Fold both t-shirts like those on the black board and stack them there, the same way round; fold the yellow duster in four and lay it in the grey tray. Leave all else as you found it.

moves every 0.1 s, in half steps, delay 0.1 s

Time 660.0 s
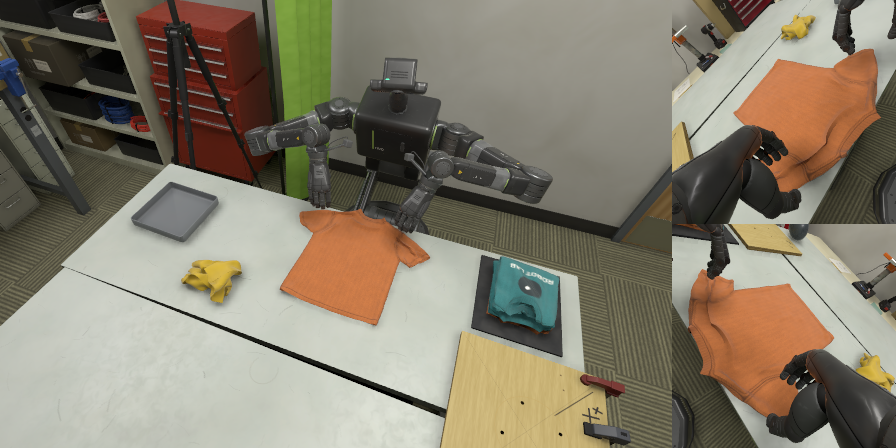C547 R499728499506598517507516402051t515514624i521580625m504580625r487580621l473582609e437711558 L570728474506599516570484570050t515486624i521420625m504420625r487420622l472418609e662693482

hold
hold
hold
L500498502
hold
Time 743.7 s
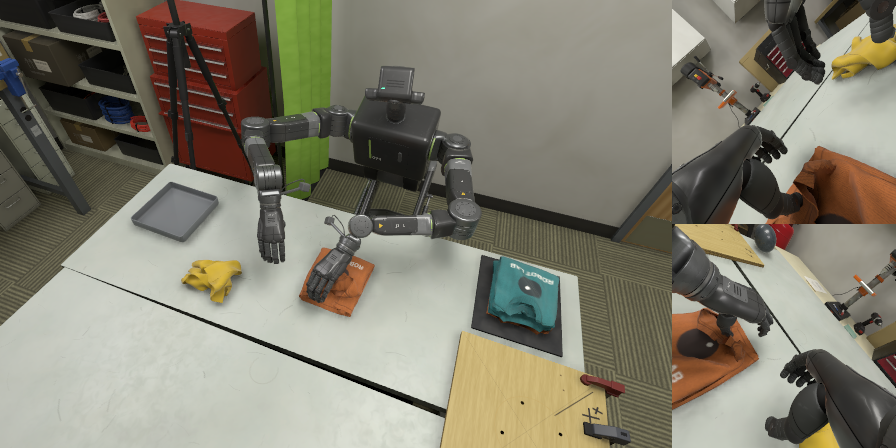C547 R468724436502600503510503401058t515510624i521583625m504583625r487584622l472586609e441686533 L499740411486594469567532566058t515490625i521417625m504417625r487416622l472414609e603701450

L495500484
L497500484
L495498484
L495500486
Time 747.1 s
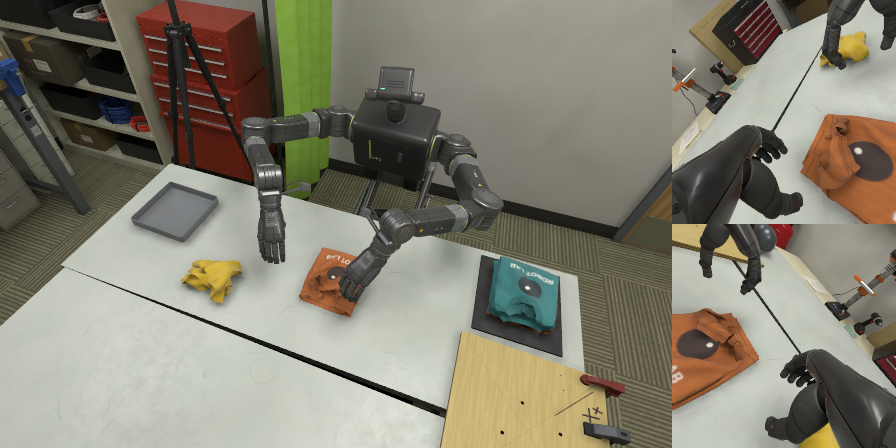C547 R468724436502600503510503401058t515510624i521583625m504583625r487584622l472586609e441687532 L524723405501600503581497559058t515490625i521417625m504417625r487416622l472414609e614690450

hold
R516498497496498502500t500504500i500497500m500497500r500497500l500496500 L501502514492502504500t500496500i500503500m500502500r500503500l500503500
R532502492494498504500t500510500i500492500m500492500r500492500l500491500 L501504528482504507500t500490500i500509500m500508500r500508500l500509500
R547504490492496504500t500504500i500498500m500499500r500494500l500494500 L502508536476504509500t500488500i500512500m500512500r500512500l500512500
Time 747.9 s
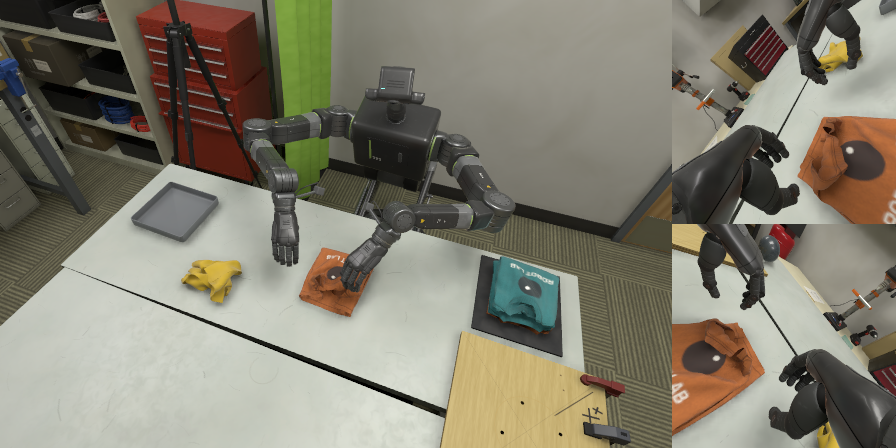C547 R478725432497600496513496401039t516521624i521575625m504576625r487575622l472576609e443687530 L524725412494598483582515555036t516476624i521427625m504424625r487427622l472425609e623692451

R543504488490496504500t500506500i500497500m500499500 L500510536476504509500t499503501i500500501m500501500
R543504490490496506500t501518496i500491498m500496499 L500508534476504509500t500490498i500505499m500501499
R543504490492496504500t500501500i500499500m500499500 L498508536476504509500t500500501i500501500m500502500
R545504490492496504500t499494501i500502500m500499500 L500508536478504509500
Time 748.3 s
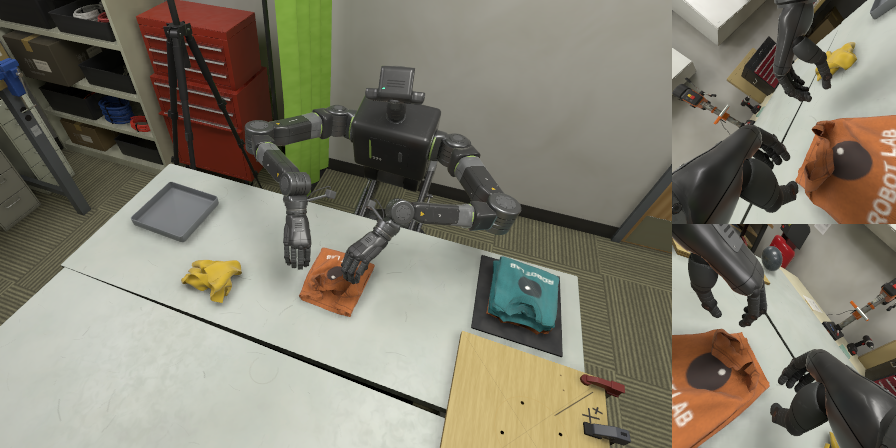C547 R486726429495599489516490402024t516531622i521568624m504572625r487573622l472575609e445687527 L524727418487594468582529549028t515472623i521431625m504428625r487429622l472427609e629696451

R543502490490498504500i500505501 L500508536478504509500t500505501m500501501
R543502490490498506500e517498481 L500508536478504509500i500499500e514524503
R541504490490496504500e517498481 L500508532478504509500e510524502
R526508491 L497512520486502507500e504520500
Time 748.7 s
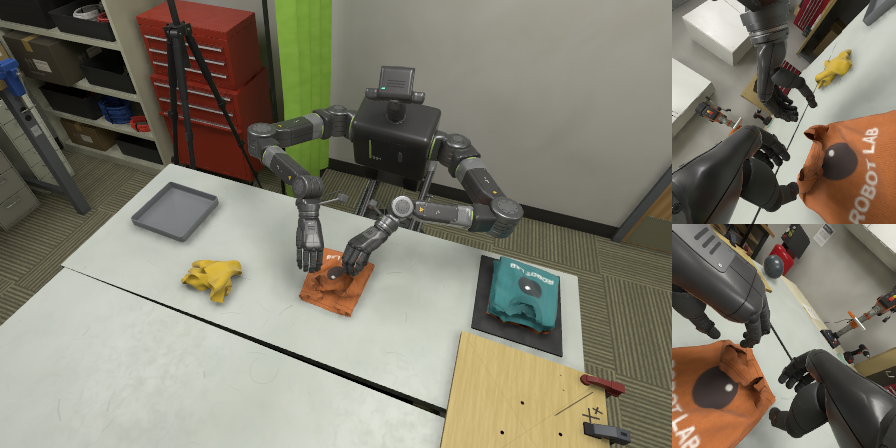C547 R495727426492598483518485403036t515522624i521572625m504572625r487573622l472575609e447687523 L523729425480587454581541542031t515476625i521430625m504430625r487429622l472427609e632700452

R508514496 L496516502494500504500
R498518498 L494518492
R498516498 L494518490
R498516498 L496516492
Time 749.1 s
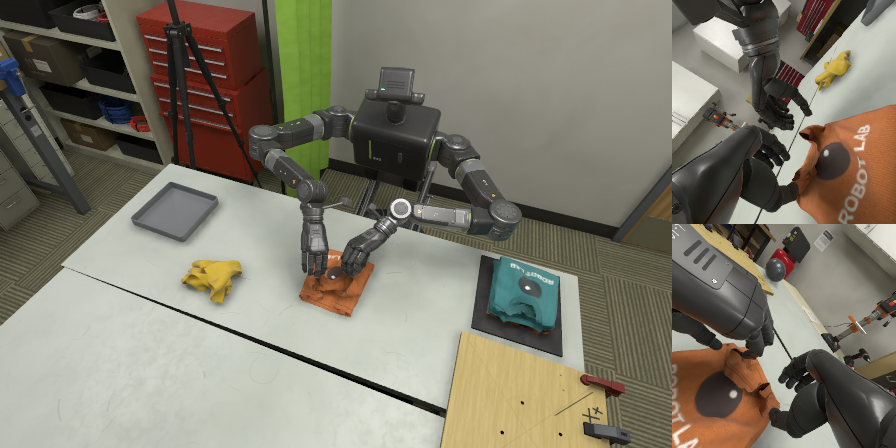C547 R497730425492598481520483403036t515521624i521573625m504572625r487573622l472575609e448688522 L523732425478584450580545539032t515477625i521430625m504430626r487429622l472427609e633704452

R498514500500500502500 L496518492
R498516500 L496518492
R500516498 L494518492
R500518498 L494516492
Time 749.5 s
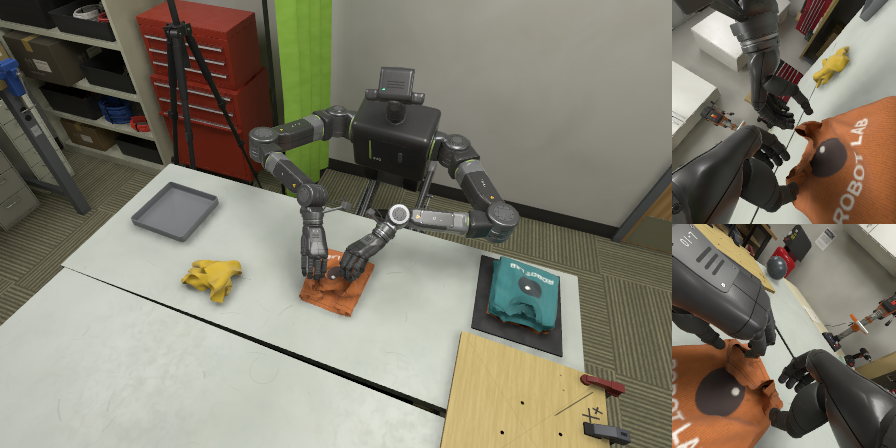C547 R496733424491598481520483403036t515521624i521573625m504572625r487573622l472575609e448690521 L522736423478584450580545539032t515477625i521430625m504430626r487429622l472427609e632706452

R498516498 L496518492
R498516500 L496516492
R498514498 L496516492
R500510500
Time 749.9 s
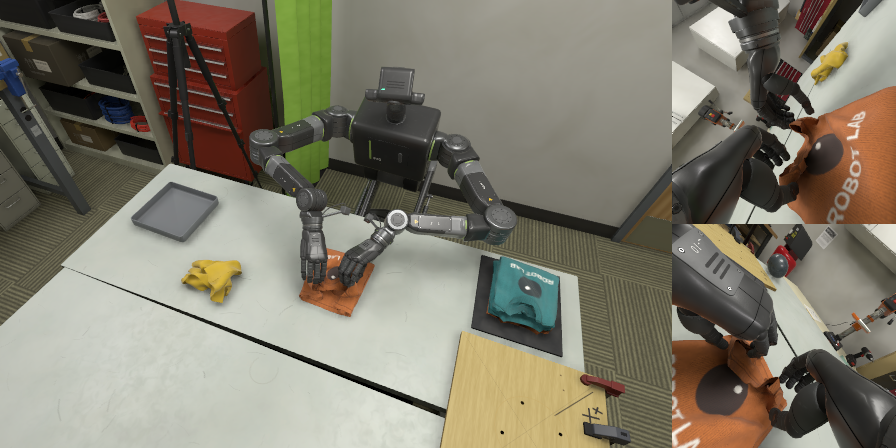C547 R496737424491598481520483403036t515521624i521573625m504572625r487573622l472575609e449692521 L521740421478584450580545539032t515477625i521430625m504430626r487429622l472427609e631708452

L500504498
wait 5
R500498502
hold
hold
Rt500505500i500496500m500496500r500494500l500495500 Lt500494500i500505500m500505500r500506500l500505500
hold
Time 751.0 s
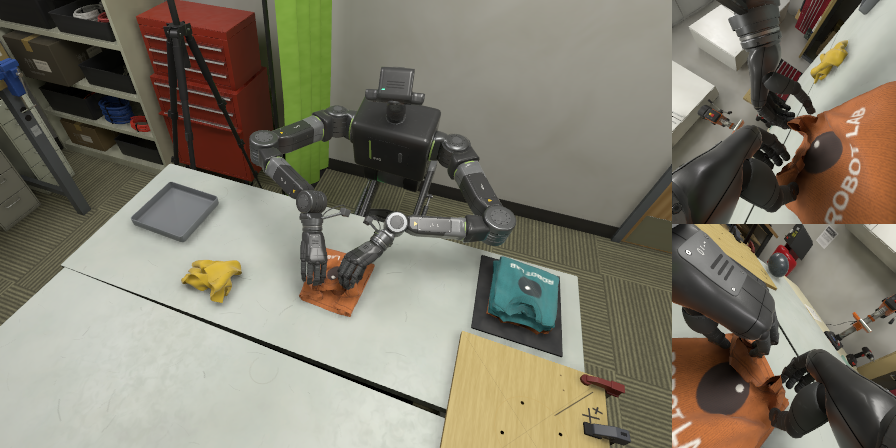C547 R496738423491598481520483403036t515521624i521573625m504572625r487573622l472575609e449693521 L521741420478584450580545539032t515477625i521430625m504430626r487429622l472427609e631709452

Rt500505500i500496500m500496500r500494500l500495500 Li500505500m500506500r500506500l500505500
Rt500504500i500496500m500496500r500494500l500495500 Lt500495500i500505500m500506500r500506500l500505500
Rt500504500i500496500m500496500r500494500l500495500 Lt500496500i500505500m500506500r500506500l500505500
Rt500504500i500496500m500496500r500494500l500495500 Lt500496500i500505500m500506500r500506500l500506500
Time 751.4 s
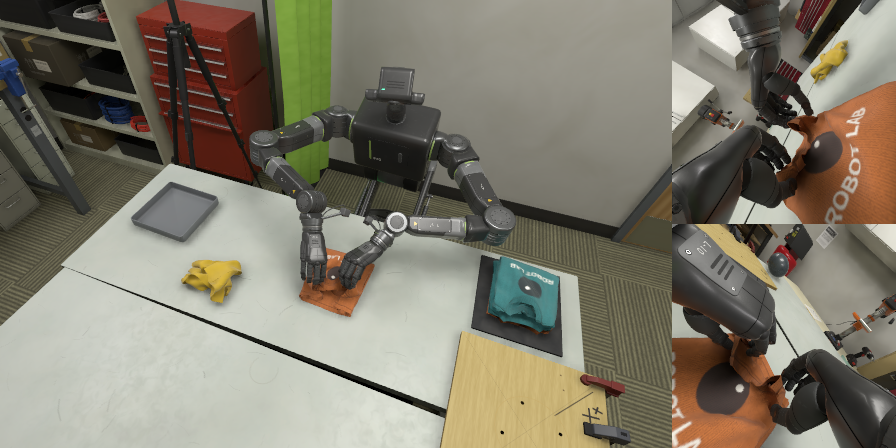C547 R496738423491598481520483403025t515527624i521568625m504567625r487566622l472569609e449693521 L521741420478584450580545539019t515470625i521436625m504437626r487436622l472433609e631709452

Rt500504500i500496500m500496500r500494499l500495500 Lt500495500i500505500m500506500r500506500l501506500
Rt500504500i500496500m500496500r500494499l500495500 Lt500495500i500505500m500506500r500506500l501506500
Rt500504500i500496500m500496500r500494500l500495500 Lt500495500i500505500m500506500r500506500l500506500
Rt500504500i500495500m500496500r500495500l500495500 Lt500495500i500505500m500506500r500506499l500505500
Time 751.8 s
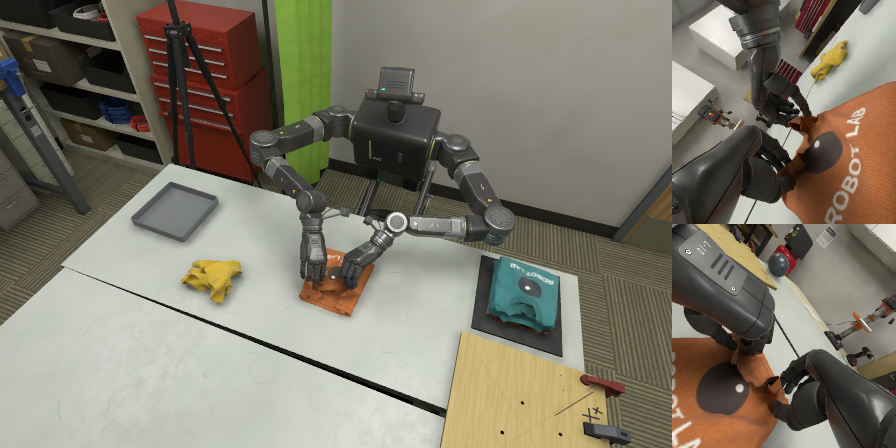C547 R496738423491598481520483403015t515532624i521563625m504562625r487558621l472562609e449693521 L521741420478584450580545539006t515465625i521442626m504444626r487444622l473441609e631709452

R500498502t500504500i500495500m500496500r500495500l501495500 Lt500495500i500506500m500506500r500506499l500505500
Rt500505500i500495500m500496500r500495500l501495500 Lt500494500i500506500m500506500r500506500l500506500
Rt500505500i500495500m500496500r500495500l500495500 Lt500492499i500507498m500505499l500505500
Rt500505500i500495500m500496500r500495500l500495500 Lt500490497m500504498r500502500
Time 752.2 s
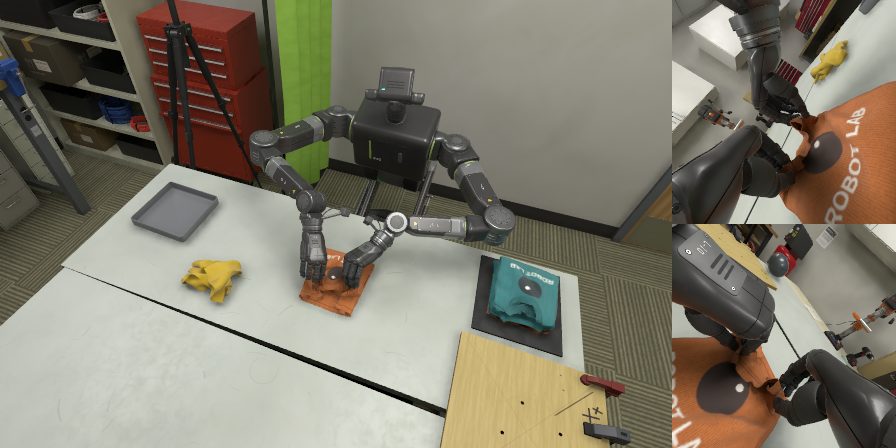C547 R496738423491598481520483403005t515537624i521557625m504557625r487552622l473556609e449693521 L521741420478584450580545539000t515463626i521447627m504450627r487451622l472448610e631709452

Rt500505500i500495500m500495500l500495500 Lt502477491i499512495m501508495
Rt500506500i500494499m500495500 Lt503466485i498517493m501511494
Rt500507499i500493498m500495500 Lt504462482i497518492m501511494
Rt500504499i500493498m500494500
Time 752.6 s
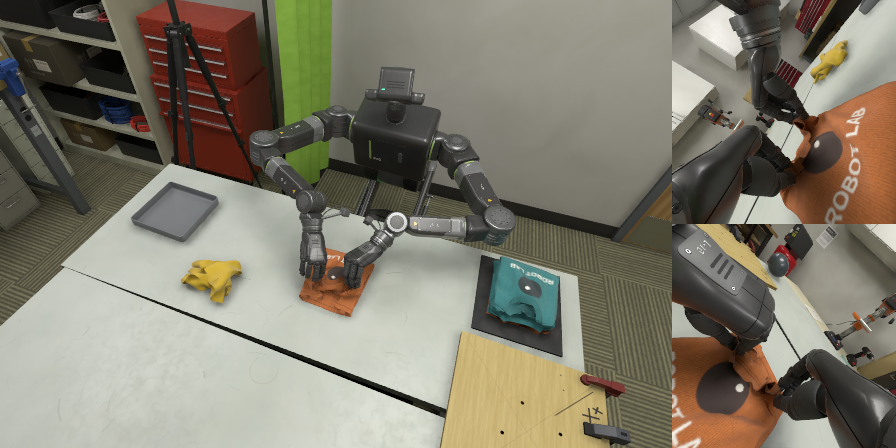C547 R496738423491598481520483403000t515539626i521554626m504553626r487547622l472550609e449693521 L521741420478584450580545539000t516463626i522450625m503452626r487453622l472451609e631709452

Rt501510497i499494498m500497498
Rt502523492i498488496m500495497
Rt504535485i498483493m501492495
Rt505537482i498480491m501490494
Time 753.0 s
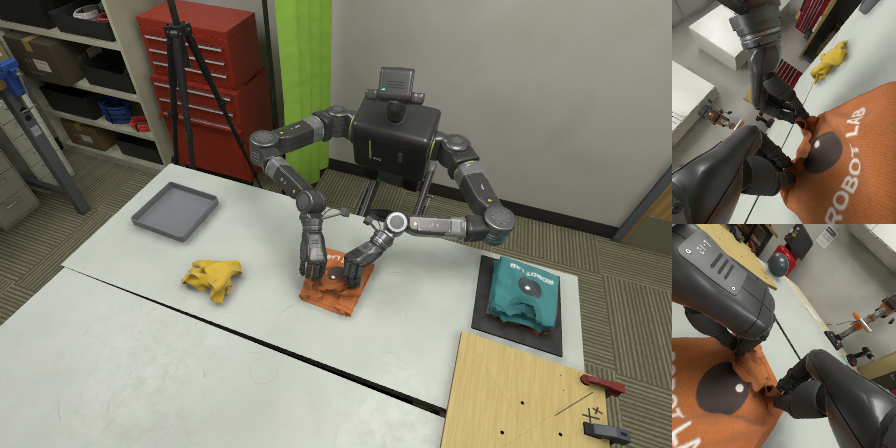C547 R496738423491598481520483403000t514539626i521552626m504552626r487547622l472549609e449693521 L521741420478584450580545539000t516462626i523450626m504454625r487453622l472451609e631709452

Rt505536483
hold
hold
hold
hold
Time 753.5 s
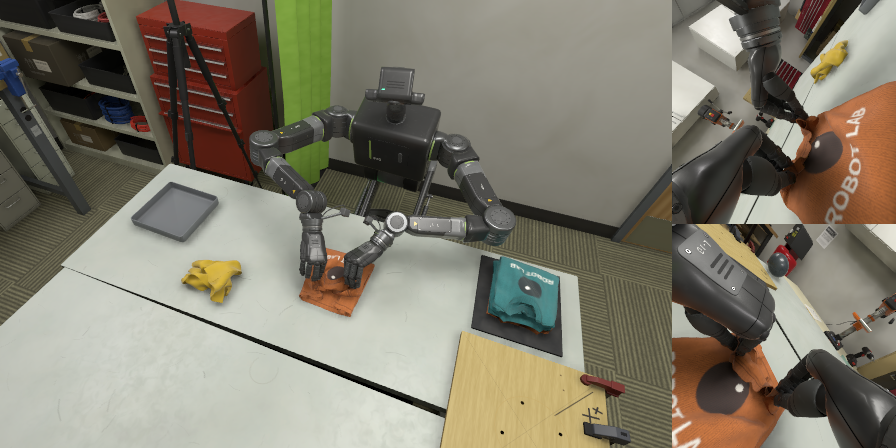C547 R496738423491598481520483403000t515541626i520552626m504552626r487547622l472549609e449693521 L521741420478584450580545539000t516462626i523450626m504454625r487453622l472451609e631709452

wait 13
L498496502
hold
hold
hold
hold
R496498500502502498500 L498494494508500496500
R494498496506502496500 L497488488516498493500
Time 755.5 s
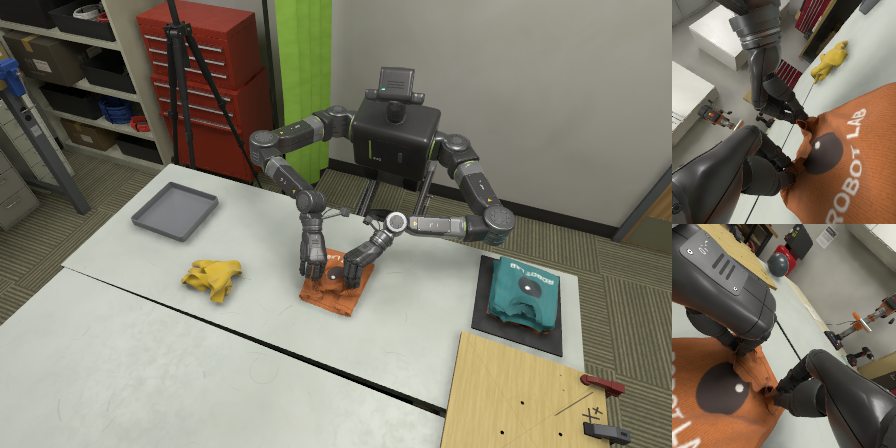C547 R496738423491598481520483403000t515541626i520552626m504552626r487547622l472549609e449693521 L520741420478584450580545539000t516462626i523450626m504454625r487453622l472451609e630709452

R492500494508502496500 L495484482520498491500
R492500494508502496500 L497486482520498493500e480462495
R490500494506502496500 L497484480520498493500e480464495
R492498494506504496500 L497484482520498493500
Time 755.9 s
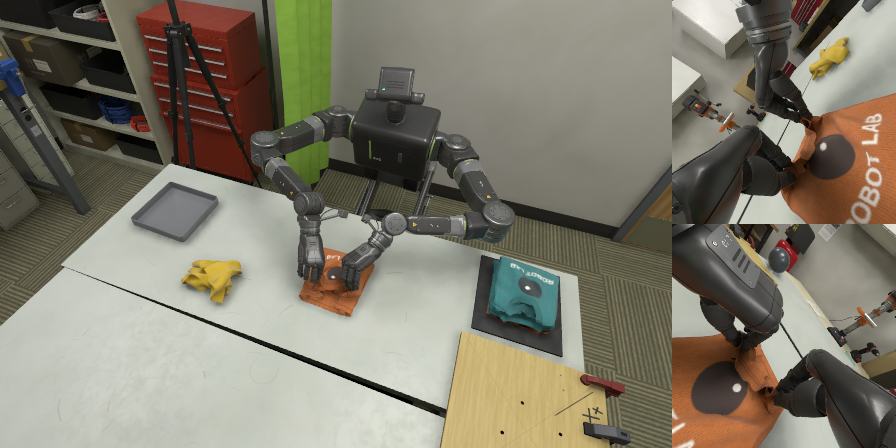C547 R494739422493599486518487402000t515541626i520552626m504552626r487547622l472549609e450693519 L520739417483590461582535545000t516462626i523450626m504454625r487453622l472451609e627703451

R492500494508504496500 L495486484522498491500
R492498494508502496500 L495486482522496491500
R492502494508502494500 L497492482522496491500
R490506494510504494500 L497504482522496491500
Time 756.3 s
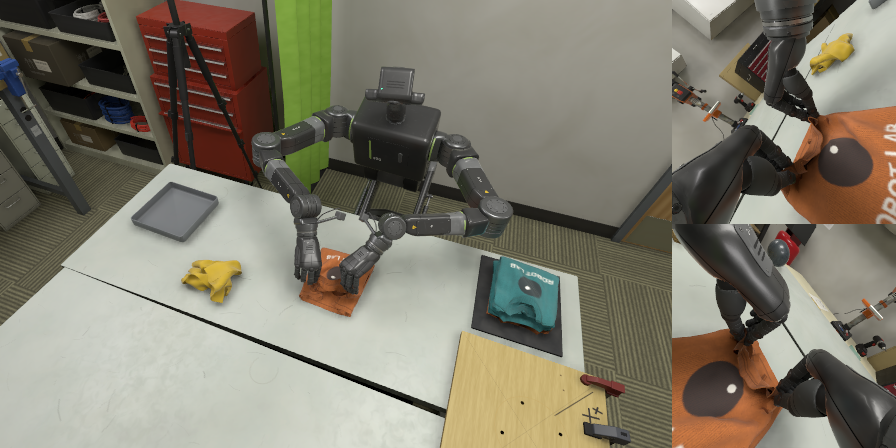C547 R493739421496600491516492402000t515541626i520552626m504552626r487547622l472549609e451693518 L519737413489596474583523551000t516462626i523450626m504454625r487453622l472451609e623698450

R490508494512504495500e517498485 L497512480522496491500
R492506494512504497500 L495512480522496491500
R492506496510504496500 L495512482523496489500
R492506496510504494500 L497512482523496489500
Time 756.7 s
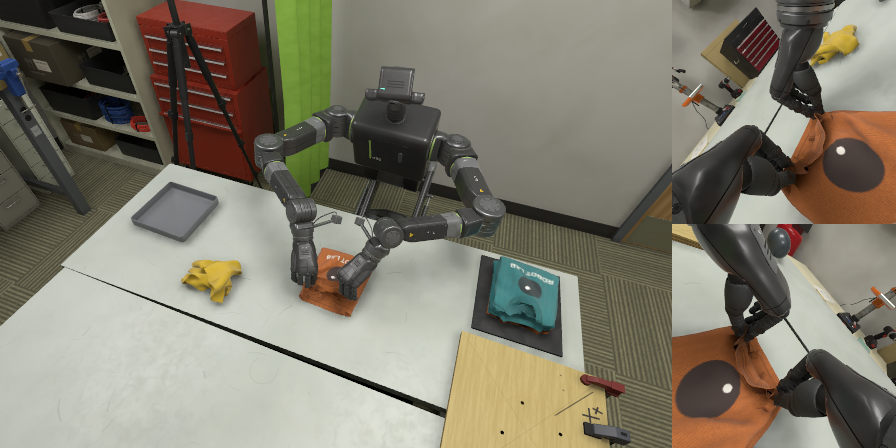C547 R491741420499600499514499401000t515541626i520552626m504552626r487547622l472549609e454692516 L518739410495599490582510556000t516462626i523450626m504454625r487453622l472451609e617696450

R492508496510504494500 L495512482522496491500
R494506496510504494500 L497512484522496491500
R496504498 L498508490
R498500500504502498500 L500502498
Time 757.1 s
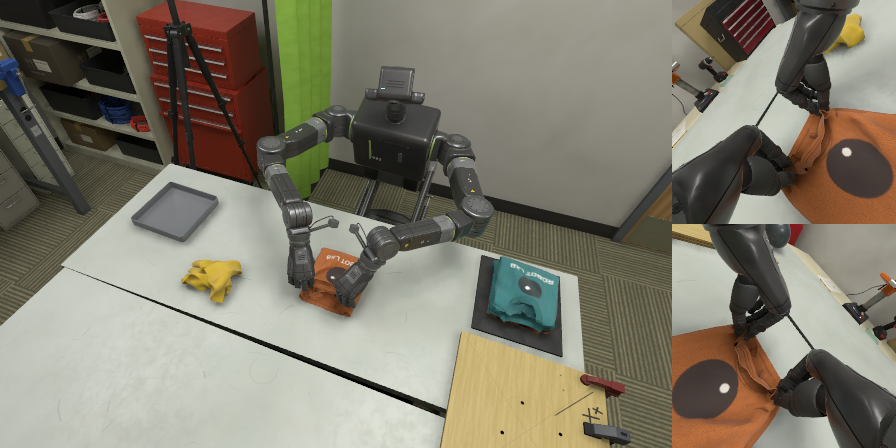C547 R490743419503600506511506401000t515541626i520552626m504552626r487547622l472549609e456693513 L518742407502600506581495558000t516462626i523450626m504454625r487453622l472451609e608697450

L502496502500500500500
hold
hold
R500500498508500496500 L498500496510500496500
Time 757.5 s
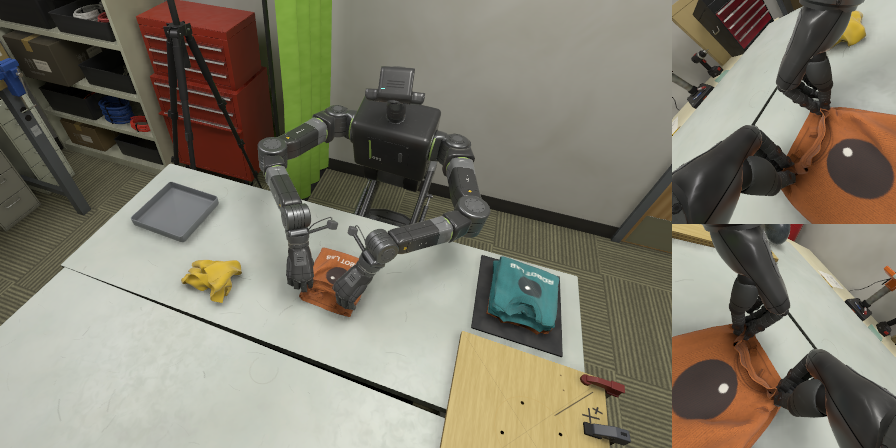C547 R489743418504600508510508401000t515541626i520552626m504552626r487547622l472549609e457694513 L518742406504600508581492558000t516462626i523450626m504454625r487453622l472451609e607697450

R498500496518500493500 L496502494520500491500
R496500492527500489500 L494502492527500489500
R496500494527500489500 L496502494525500487500
R498500494527500489500 L496500492525500487500
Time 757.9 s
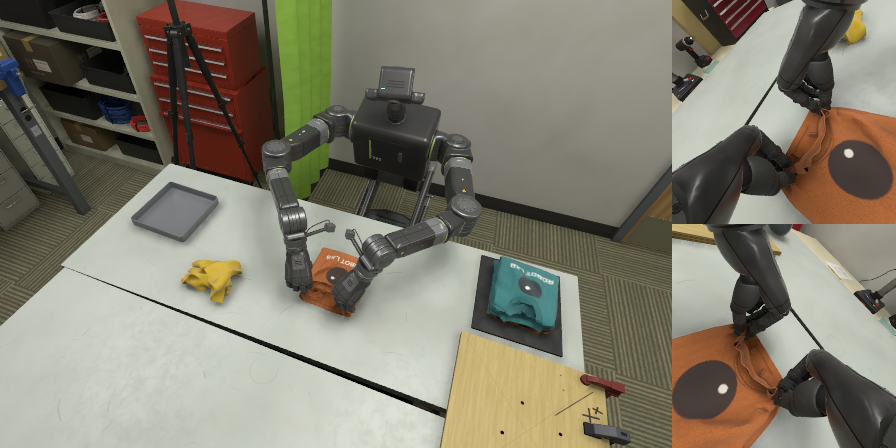C547 R489743418508598518511517402000t515541626i520552626m504552626r487547622l472549609e462694509 L517743405508598519580482557000t516462626i523450626m504454625r487453622l472451609e599697451

R500500496525500489500m501490495 L496500494525500489500
R500498500516500493500 L498500500516500493500
hold
hold
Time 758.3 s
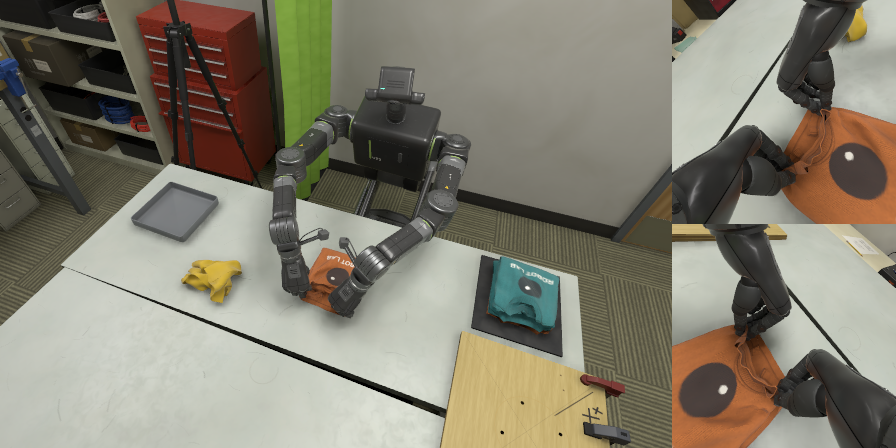C547 R489744417516593534513532406000t515541626i520552626m505552626r487547622l472549609e474695501 L516744404515593534579468553000t516462626i523450626m504454625r487453622l472451609e583696455

hold
R502498504500500500500
hold
hold
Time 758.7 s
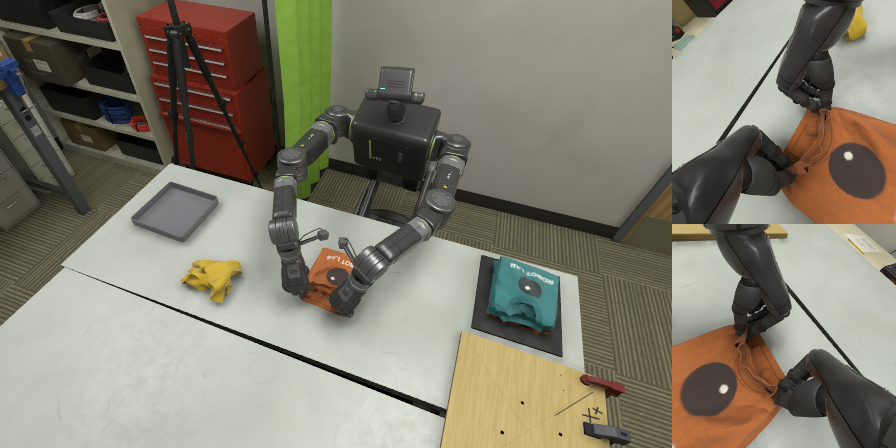C547 R489743417515593534513532406000t515541626i520552626m505552626r487547622l472549609e474695501 L516743404516593534578467553000t516462626i523450626m504454625r487453622l472451609e583696455

R500498504
hold
L504496506
hold
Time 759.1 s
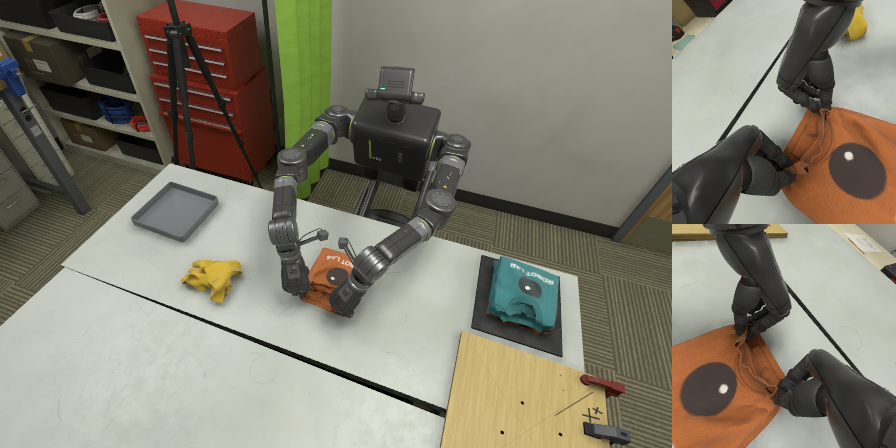C547 R489743417515593534513532406000t515541626i520552626m505552626r487547622l472549609e474695501 L516744404516593534578467553000t516462626i523450626m504454625r487453622l472451609e583696455

L504498506
hold
hold
hold
R502498502496500502500t503531486i499483493m500492496r500502500l499502500 L502498502496500502500t503468485i497515493m501505496r500498500l500498500
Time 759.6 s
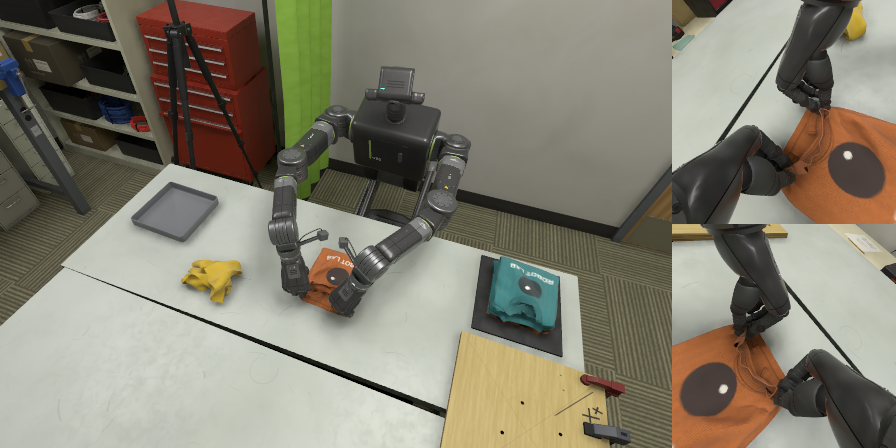C547 R489743417515593534513532406000t515541626i520552626m505552626r487547622l472549609e474695501 L517744405516593534578467553000t516462626i523450626m504454625r487453622l472451609e584696455

R502498500490500504500t502512494i500499499m499503498r500507500l498510501 L500498502492500506500t501486494i498499500m500493500r500493500l499493501
R502498500488500505500t500489499i501512500m499513500r500518501l499517501 L500498502488500505500t500509499i500486500m500482501r500483501l499482501
R502498502488500505500t500481499i501517499m499519500r500519500l500518500 L500496502488500505500t500518500i503482499m500478502r500481501l500480500
R502496502488500505500t500477499i501517499m500516500r501513500 L500496502488500505500t499522500i502482498m501484500r501487500
